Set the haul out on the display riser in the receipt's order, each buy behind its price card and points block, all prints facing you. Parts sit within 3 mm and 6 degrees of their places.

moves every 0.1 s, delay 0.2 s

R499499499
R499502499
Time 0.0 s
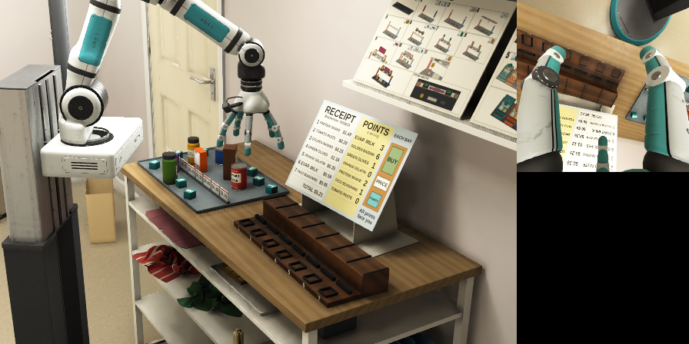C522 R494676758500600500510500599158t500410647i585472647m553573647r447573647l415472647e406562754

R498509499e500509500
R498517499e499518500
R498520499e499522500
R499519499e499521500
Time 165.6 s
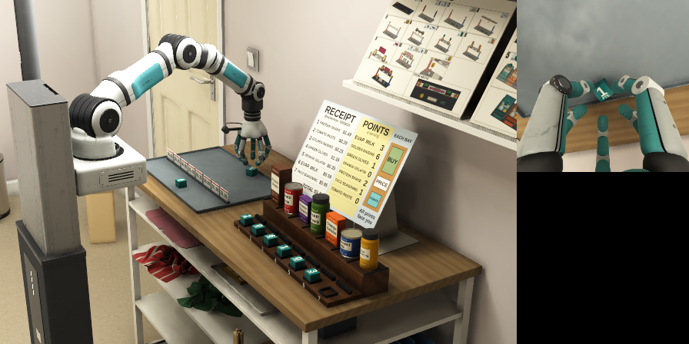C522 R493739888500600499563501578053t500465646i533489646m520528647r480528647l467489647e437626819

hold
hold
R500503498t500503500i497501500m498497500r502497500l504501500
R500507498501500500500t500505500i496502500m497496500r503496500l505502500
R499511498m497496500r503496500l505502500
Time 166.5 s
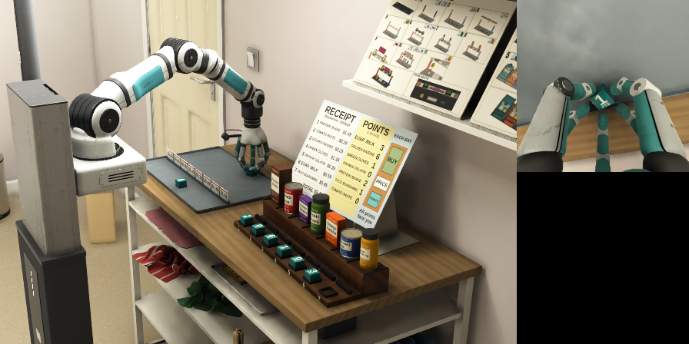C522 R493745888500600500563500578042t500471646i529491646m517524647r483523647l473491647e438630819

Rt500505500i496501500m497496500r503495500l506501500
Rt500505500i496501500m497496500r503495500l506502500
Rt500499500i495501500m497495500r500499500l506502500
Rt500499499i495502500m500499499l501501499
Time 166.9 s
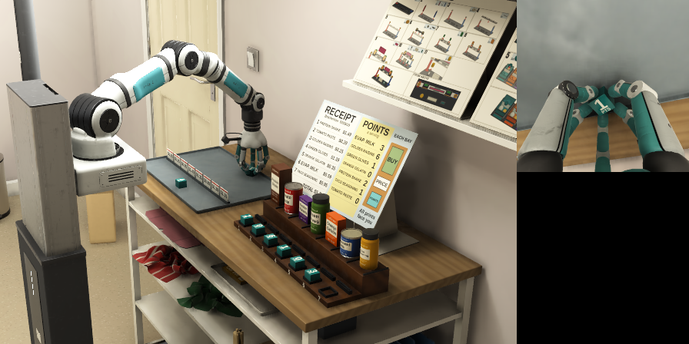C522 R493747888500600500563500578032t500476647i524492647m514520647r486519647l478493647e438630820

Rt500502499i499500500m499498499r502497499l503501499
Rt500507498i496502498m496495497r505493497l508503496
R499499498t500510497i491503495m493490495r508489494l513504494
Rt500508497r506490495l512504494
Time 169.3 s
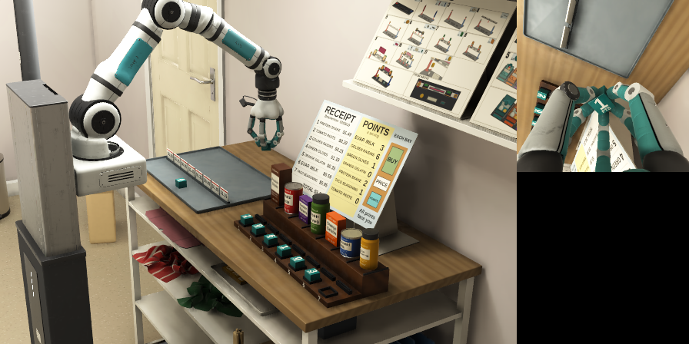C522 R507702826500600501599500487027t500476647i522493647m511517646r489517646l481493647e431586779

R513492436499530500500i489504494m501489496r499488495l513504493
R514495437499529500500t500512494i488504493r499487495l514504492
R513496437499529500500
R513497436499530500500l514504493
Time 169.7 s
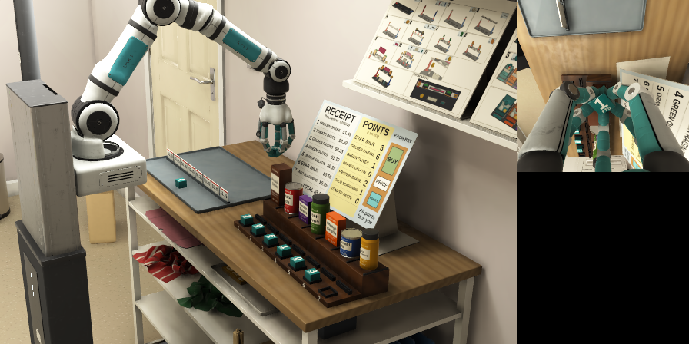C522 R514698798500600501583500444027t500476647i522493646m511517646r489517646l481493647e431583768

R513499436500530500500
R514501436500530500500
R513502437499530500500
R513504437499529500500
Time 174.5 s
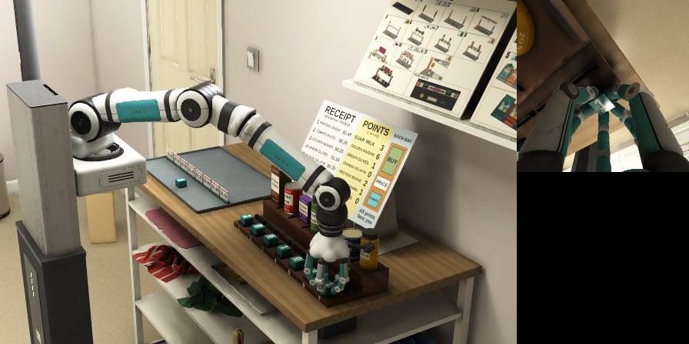C522 R542744673498600500410498456027t500476647i522493646m511517646r489517647l480493647e462637714

Ri501500500m501500500r499500500
R498499500t500499500i501499500m501500500r499500500l499499500
Rt500499500i501499500m502500500r499501500
R499496500t500497500i503499500m503502500r497502500l497499500
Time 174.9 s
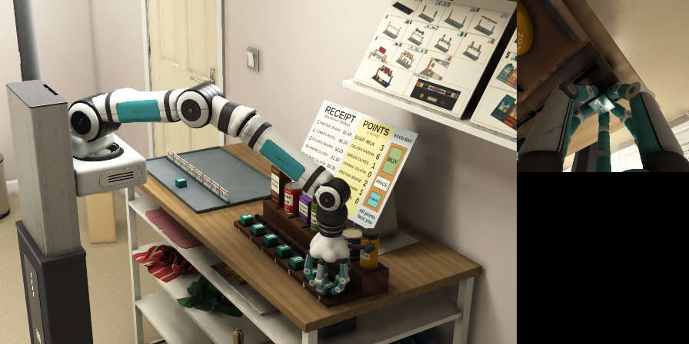C522 R542744672498600500410498456030t500474647i523492647m511519647r489519647l478493648e462637714

R499489501t500493499i506498500m506507500r494507500l492497499
R499480501t500491499i509497500m507509500r492508500l489497499
R500471501500499500500t500490499i511497500m508510500r492510499l488496499
R502463502500497499500t500490500i512497500m508510500r492509500l488497500
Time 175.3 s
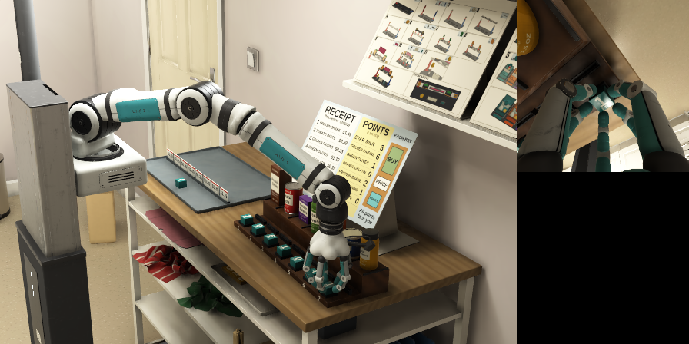C522 R542740672498600500410498456043t500468647i528490647m516523647r484524647l473491647e461634715

R506454504499493498500i508498500r494507500
R510449507499489497500t500497500
R517450510498483495500l498499500
R522454512497479494500
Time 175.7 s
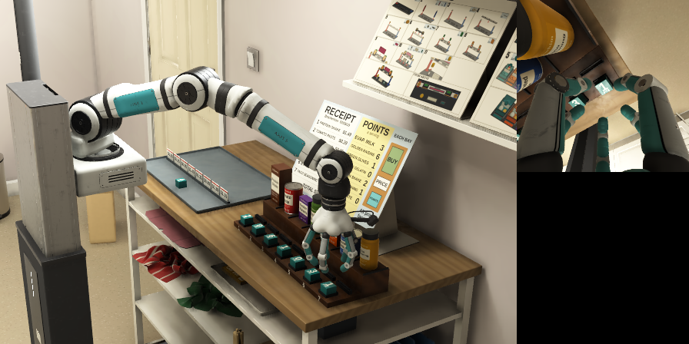C522 R546721674501600499415500447065t500459647i539488647m523533647r476532647l462488647e459624717

R525462515496475493500
R527471515495473492500
R527480515495474493500
R525488513494476494500
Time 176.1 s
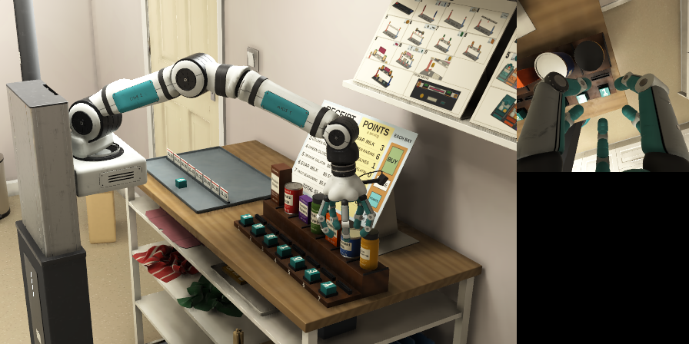C522 R557705680512599496440504420066t500459646i539487647m524533647r476533647l461487647e458619722

R520495512494480494500
R516500510495484495500
R511503507497489497500
R506506504498493498500
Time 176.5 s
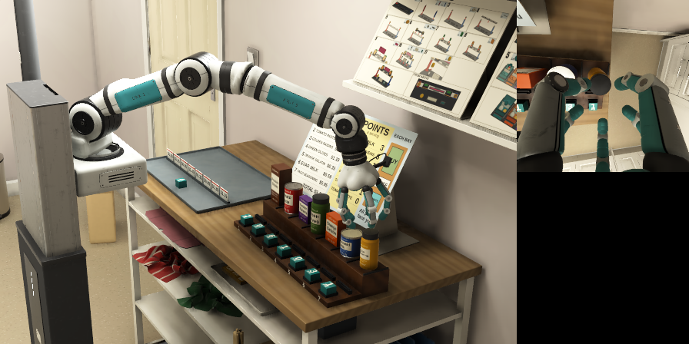C522 R567702685522597493468500405066t500459646i539487647m524533647r476533647l461487647e460620725

R503503502499496498500
hold
hold
hold
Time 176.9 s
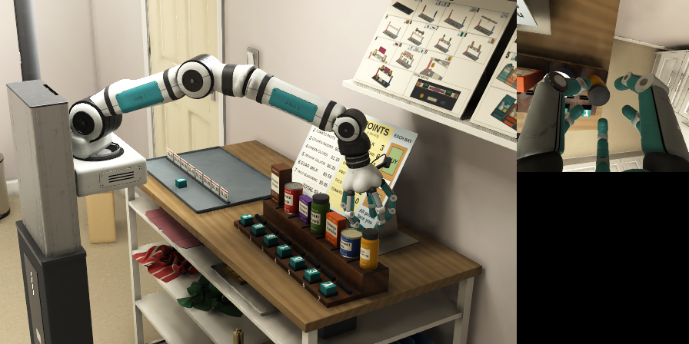C522 R570704686525597493475499403066t500459646i539487647m524533647r476533647l461487647e461621726

R498505501t500503500i497501500m498497500r503497500l504501500
R498512501499500500500t500504500i495501500m497496500r503496500l505502500
R499518501t500504500r503496500l505502500
R499520501t500504500i495502500m497496500r503495500l505502500
R498518500t500504500i495502500m497496500r503495500l505502500
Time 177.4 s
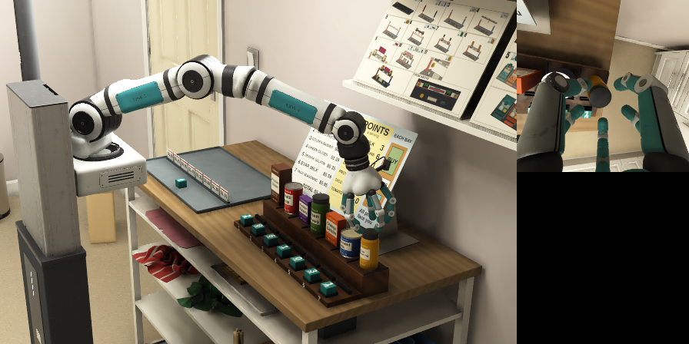C522 R570708686525597492475498403060t500462646i536488647m522531647r478531647l464488647e461623726

R498512500t500504500i495502500m497496500r503495500l505502500
R498506500t500504500i495502500m497496500r504495500l506502500
Rt500504500i495502500m497496500r504496500l506502500
Rt500504501i495502500m497496500r504495500l506502500
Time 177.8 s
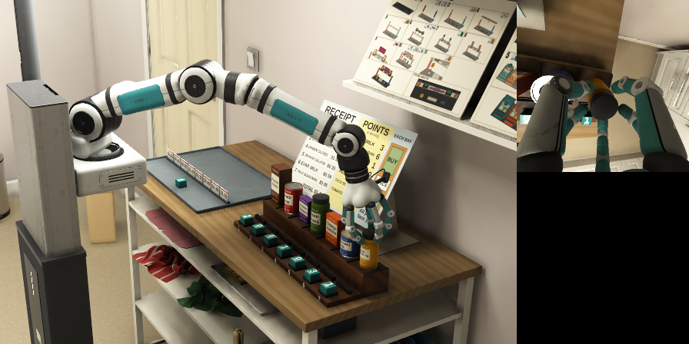C522 R570715686525597492475498403049t500467646i531490647m519527647r481525647l470490647e462625725

Rt500504500i500500499m500499499r500500499l501500499
Rt500505500i500500499m500500499
Rt500504498i492503497m496494497r505493496l509503496
Rt500510495i481506493m489485493r512484492l519506492
Rt500517491i473509486m483477486r517476486l528509486
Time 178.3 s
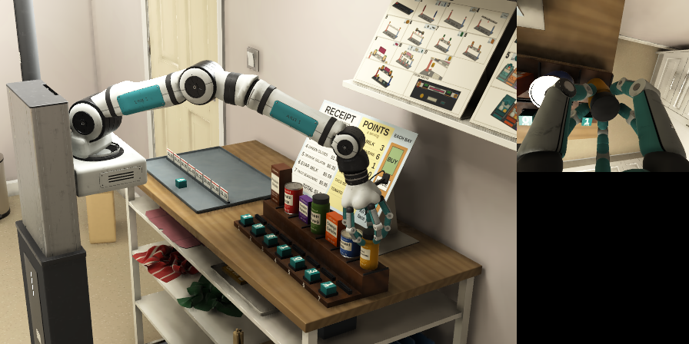C522 R570715686525597492475498403044t500472647i530491647m518525647r482524647l472491647e462625725

Rt500519490i471509484m482476485r518475484l529509484
Rm483477485
Rt500518491r517477485
R499497501i473510485
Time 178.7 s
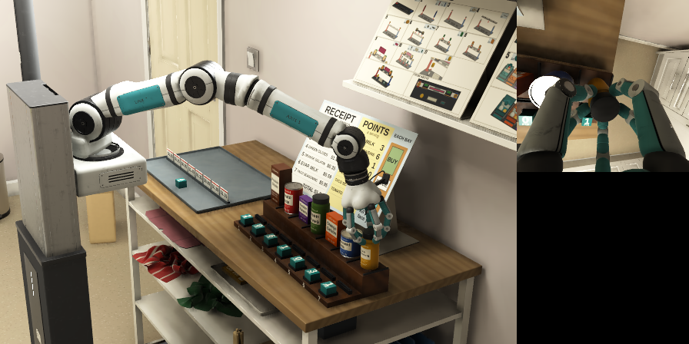C522 R570715686525597492475498403040t500472646i528491646m517523646r484522646l474491647e462625725

R499491501
R498483501
R498479500
R498479500
R497491500500501500500
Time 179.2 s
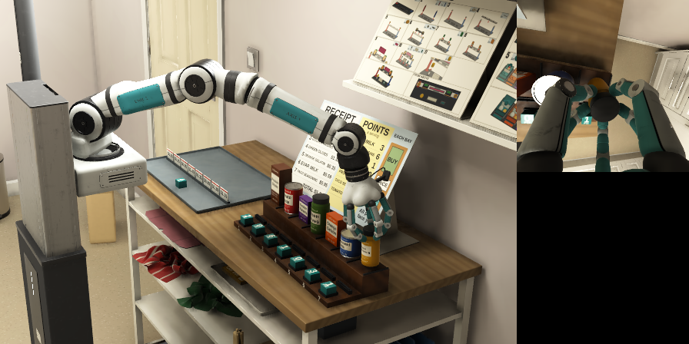C522 R570711686525597492475498403040t500472646i528491646m517523646r484522646l474491647e461623726

R496505500l527510485
R496511500501501500500
R498510500
R498506501
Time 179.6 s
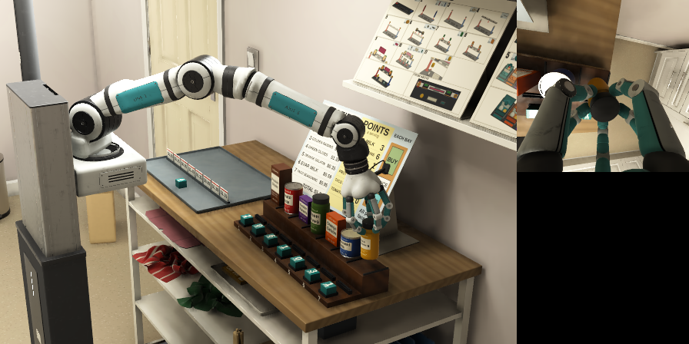C522 R569710686524597492474498403040t500472646i528491646m517523646r484522646l474491647e461622725

hold
hold
hold
R499500500500500501500
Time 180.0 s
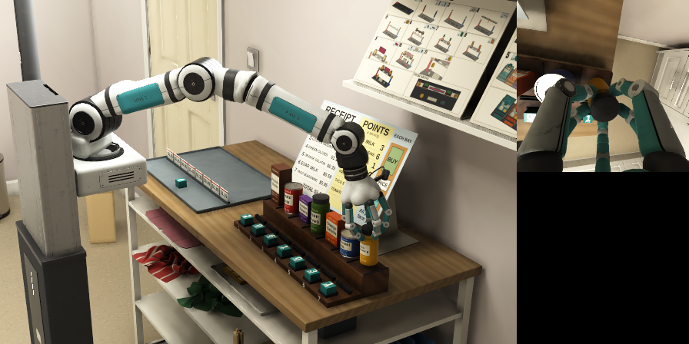C522 R569712686525597492474499403040t500472646i528491646m517523646r484522646l474491647e461623725

R498503499500500502500
R498505500500500502500
R499505500
R499504501i473511485m482478486
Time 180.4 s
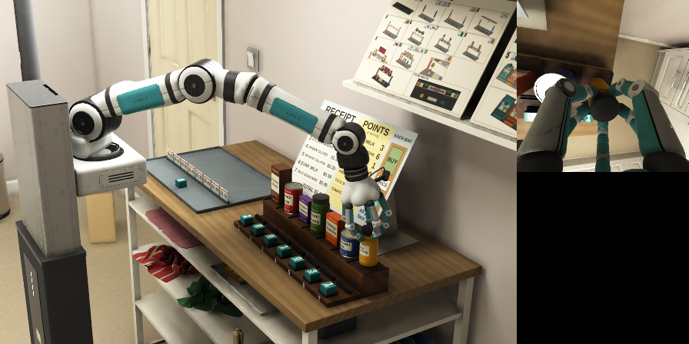C522 R569714686523597492474499403040t500472646i528491646m517523646r484522646l474491647e462625725

R498502500
R498501500
hold
hold
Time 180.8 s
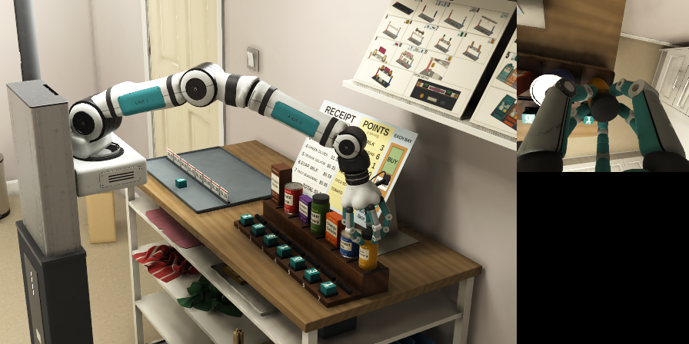C522 R569715686522597492474498403040t500472646i528491646m517523646r484522646l474491647e463626725

Rt500510496i485505494m491488494r509488494l515506494
R498499501t500501500i499500500m500499500r500499500l501500500
Rt500499500i501500500m500501500r500501500l499500500
hold
R499499500t500499499i500500499m500500499r500500499l500500499
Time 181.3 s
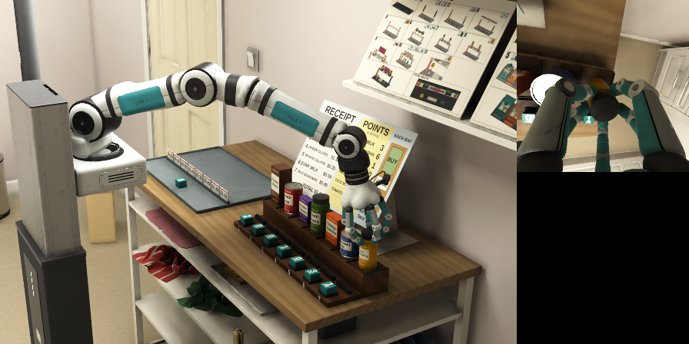C522 R569715686522597492474498403044t500471647i530490647m518525647r483524647l472491647e463626725

R499498500i500500499m500500499r499500499l499500499
Rt500496500i503499500m502503500r497503500l496499500
Rt500496500i504499500
Rt500497500i503499500m502503500l497499500
Rt500499500i501500500m501501500r499502500l497499500
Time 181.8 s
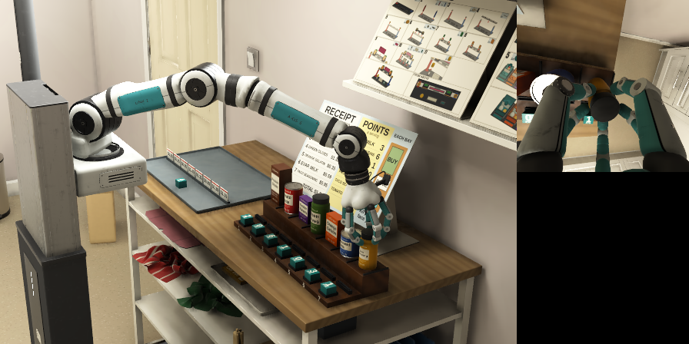C522 R569715686522597492474498403048t500468646i531490647m519526647r481525647l470490647e463626725

R498497501l499499500
R498489501
R499480500t500499501
R499471500
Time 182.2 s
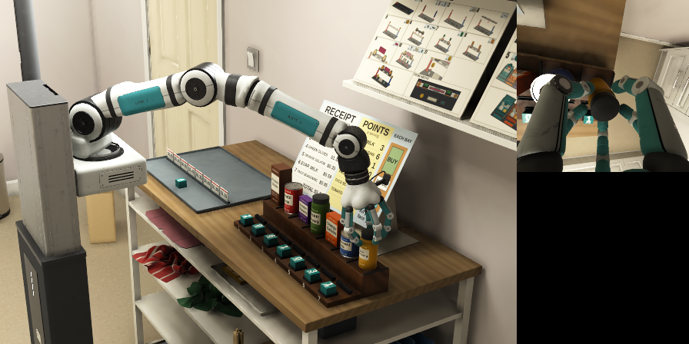C522 R569715686522597492474498403052t500466646i533489647m520528647r480528647l467489647e462625725

R498466500
R497467501
R495473502
R492485503
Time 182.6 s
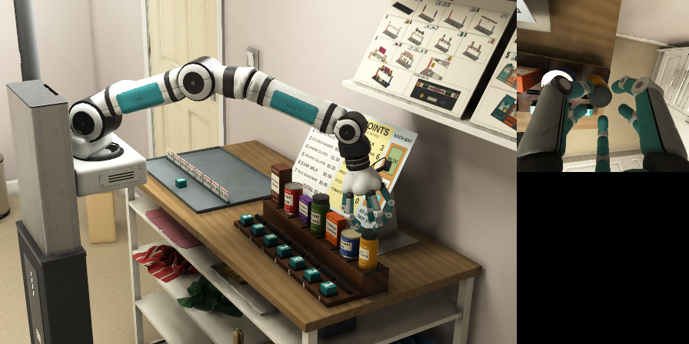C522 R569702686522597492474498403053t500465647i533489647m520528647r480528647l467489647e460620726

R487497504
R484507505
R481514506
R484515505
